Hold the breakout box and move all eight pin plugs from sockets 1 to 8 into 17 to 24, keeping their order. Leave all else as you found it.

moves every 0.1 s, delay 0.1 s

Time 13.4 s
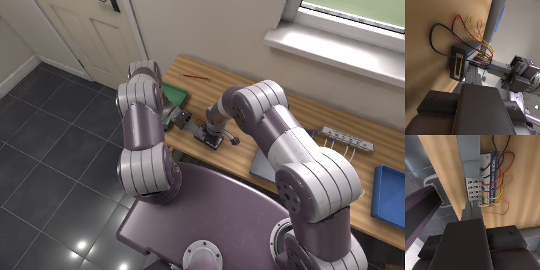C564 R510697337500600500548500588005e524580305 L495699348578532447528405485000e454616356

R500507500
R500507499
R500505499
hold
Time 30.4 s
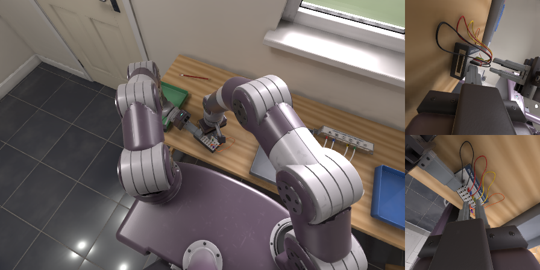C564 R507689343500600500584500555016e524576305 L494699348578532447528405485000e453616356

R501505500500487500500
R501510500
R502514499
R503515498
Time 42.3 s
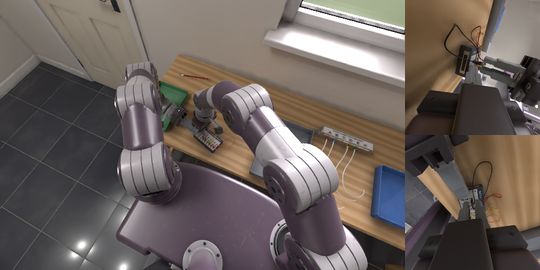C564 R499696351500600500568500573016e520587308 L491699352578532447528405484000e451617356

hold
R500501500
hold
hold
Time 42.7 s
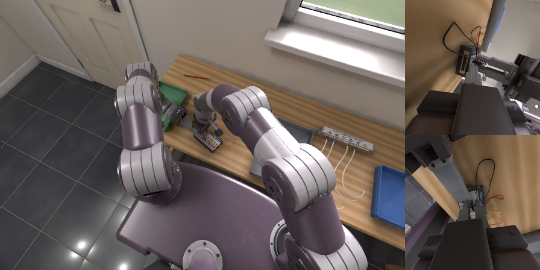C564 R499699350500600500568500573016e519589309 L491699352578532447528405484000e451617356

hold
R501500499500500500484
hold
hold
hold
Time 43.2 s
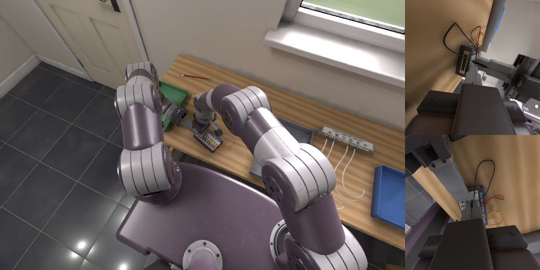C564 R499699350500600500568500573005e520589309 L491699352578532447528405484000e451617356

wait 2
R501496499
R501492499
R500488499 L502508496
R500486499
R497489497
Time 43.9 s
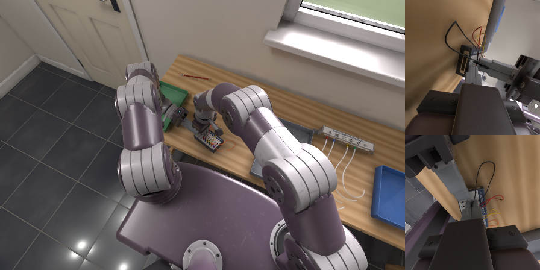C564 R499697350500600500568500573005e519588308 L491699351578532446528405485000e451617356

R494492494 L500508499
R491494490
R489495488
R490495490
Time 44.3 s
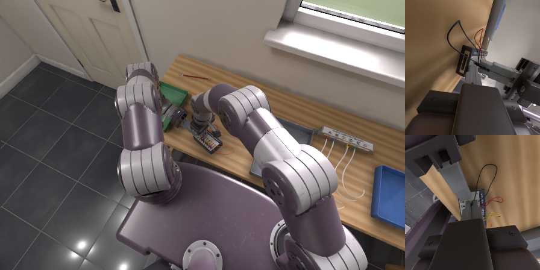C564 R497697348501600501568498573005e518587307 L490699350577532444529405485000e451617356

R491495494
hold
hold
hold
hold
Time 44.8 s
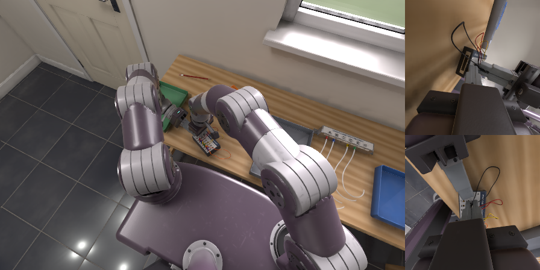C564 R496697347502600501569498573005e517586306 L490699350576532444529405486000e451618356

hold
R497497498 L503504502
R500499500 L501500500
R501499500 L500494500
R502499501500498501500 L500489501
R505499503500496500500 L501489501
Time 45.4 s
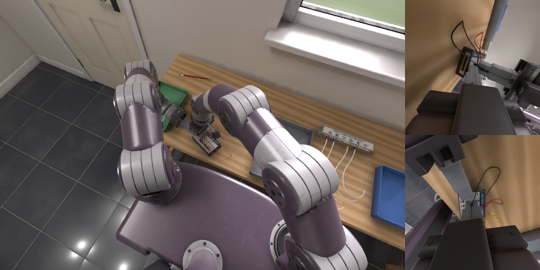C564 R497697347500600500568500573005e518586306 L490698350577534446530406485000e451615356

R507500505500494500500 L504494502
R508501506500493500500 L507498503
R507501507500493499500 L508499503
R507503506500494499500 L506499502
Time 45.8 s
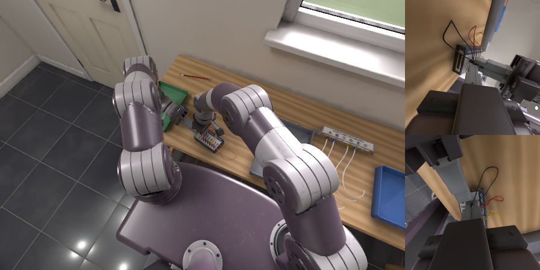C564 R499697349499600500562501578005e520587308 L491695351577534447531406484000e452612356

R506505504500495500500 L502499500500500500500
R503506501
R501506500500499499500
R501506499
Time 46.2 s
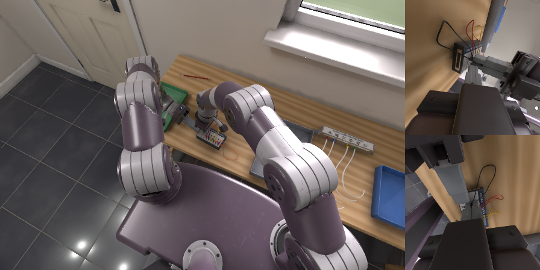C564 R501698352499600500556501583005e521588309 L493695352577534446531406484000e453612357

hold
hold
hold
hold
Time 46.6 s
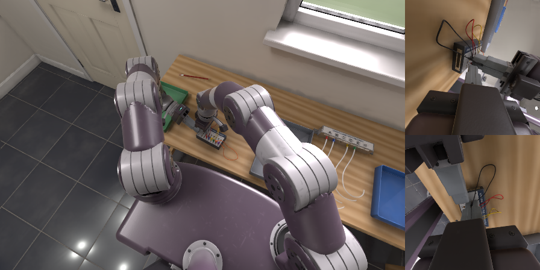C564 R501698352499600500556500583005e521589309 L493695352577534446531406484000e453612357

hold
hold
L500500500
hold
hold
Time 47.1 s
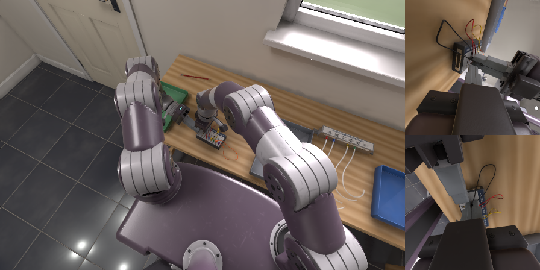C564 R501698352499600500556500583005e521589309 L493695352577534446531406484000e453612357

hold
R501505498502500501500
R502504498504500504500
R503504497504500504500
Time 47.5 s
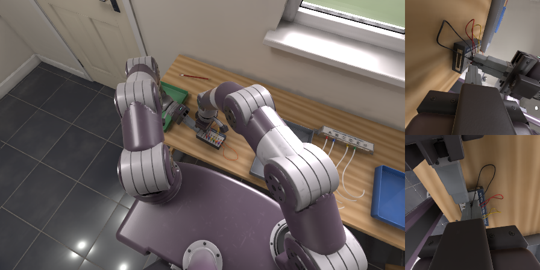C564 R501698352497600503556499583005e521588309 L493695352577534446531406484000e453612357

R503504496503500503500
R503504497
hold
hold
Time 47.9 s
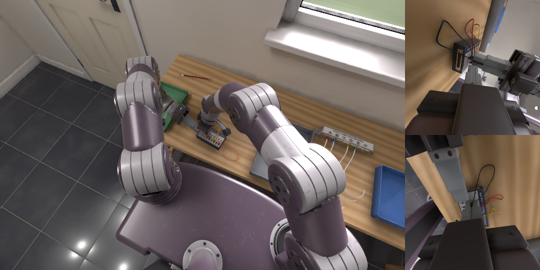C564 R502698352493600507556499583005e523586308 L493695352577534446531406484000e453612357

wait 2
R501502498500501500510 L499500493499499501500
R501501499499500499506 L499501487498497502500
R500499500497499496500 L503503486
R500498499494498493500 L506504488
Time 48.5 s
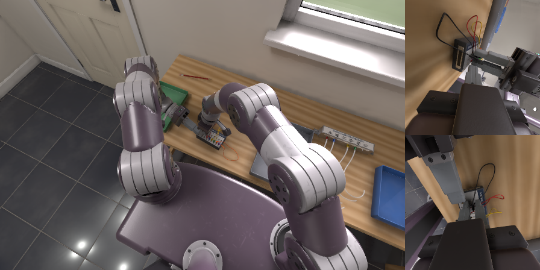C564 R502699351493600506556499583012e523587308 L492696349578534448532406487000e452611356

R500499498495498494500 L506506492
L505507496
L504509497
L502509497500500500500
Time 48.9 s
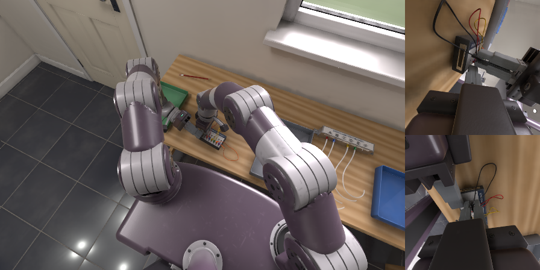C564 R502698352500600500554500584011e521589309 L495698346578534448533406487000e453613356

R501500499 L501510497
hold
hold
hold
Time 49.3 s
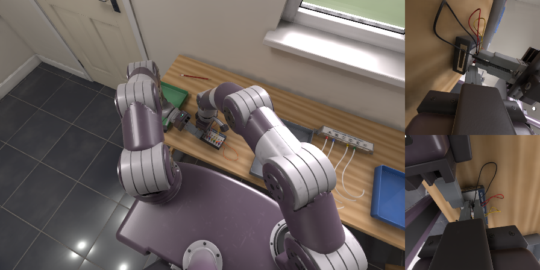C564 R502699352500600500554500584011e521590310 L495699347579532448530405487000e453616356

hold
hold
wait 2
R501498500
hold
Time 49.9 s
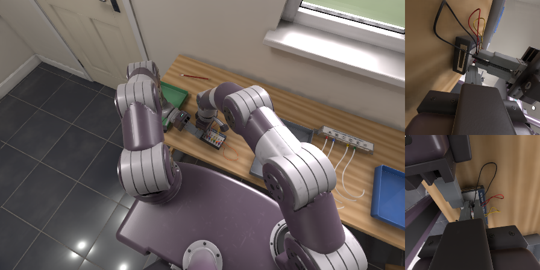C564 R502698352500600500554500584011e521590310 L495699347579531448529405488000e453616356

hold
R500500500
R500500500500500500489
hold
R501499500
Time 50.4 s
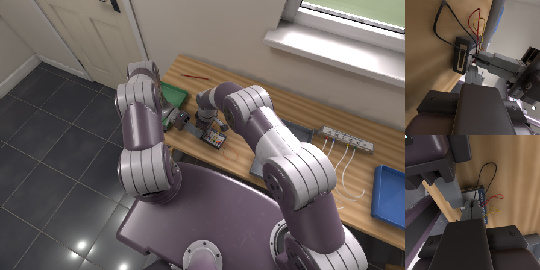C564 R502698352500600500554500584005e521589310 L495698347579531448529405488000e453616356

hold
hold
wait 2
R501496500
R501492500
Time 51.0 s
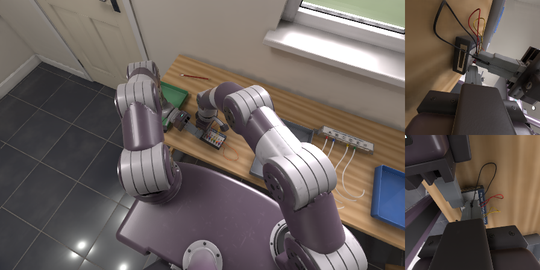C564 R502698352500600500554500584005e521589310 L495698347579531448529405488000e453616356

R501489500
R501488500
R501493500
R500498500
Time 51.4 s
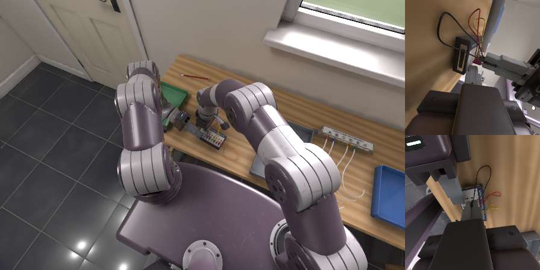C564 R502694352500600500554500584005e521586309 L495699347579531448529405487000e453616356

hold
hold
hold
L501504498
L500498501
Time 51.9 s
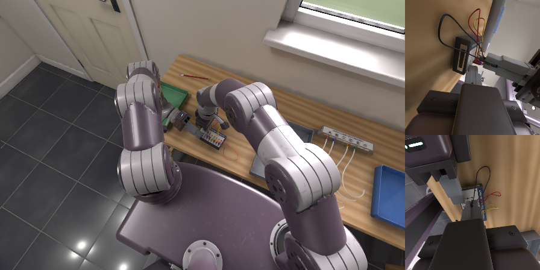C564 R502694352500600500554500584005e521586309 L495698347579531448529405488000e453616356

R500499499 L497497505
R499499496 L494497508
R497500493 L496500506501500501500
R496501491 L499503503502500500500
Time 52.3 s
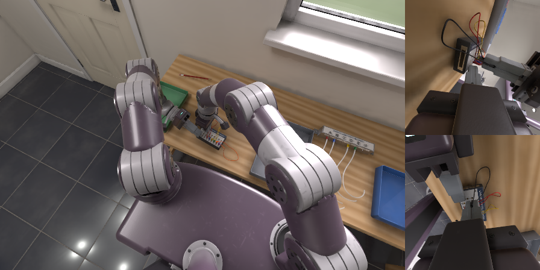C564 R502694351500600500554500584005e521586308 L493698348578534448532406487000e452613356

R495501489 L501506501
R495501489 L501508499
R496501492
R498501496 L501508498
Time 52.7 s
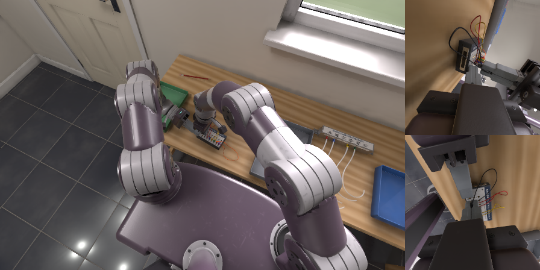C564 R499695348500600500554500584005e519585307 L493699350579533448531406486000e452616357

R499501499
hold
hold
hold
